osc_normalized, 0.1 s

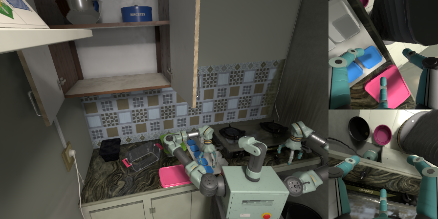R 325 -401 1014, 0 0 -100, 0 100 0, 118, tips 0 -67 147, 58 34 146, -58 34 146. L 328 142 960, -33 -9 -94, -91 -24 34, 98, tips 0 57 146, 50 -28 147, -49 -28 147. Base. Camera -636 398 1864, 90 6 -43, 4 -100 -4

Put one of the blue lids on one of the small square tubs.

[0.000, 0.000, 0.000, 0.000, 0.000, 0.000, -0.66, 0.000, 0.000, 0.000, 0.000, 0.000, 0.000, 0.000, 0.000, 0.000, 0.002, 0.000, -0.106, 0.000, 0.000, 0.000, -0.39, 0.000, 0.000, 0.000, 0.000, 0.000, 0.000, 0.000, 0.000, 0.000, 0.000, 0.000, 0.000]
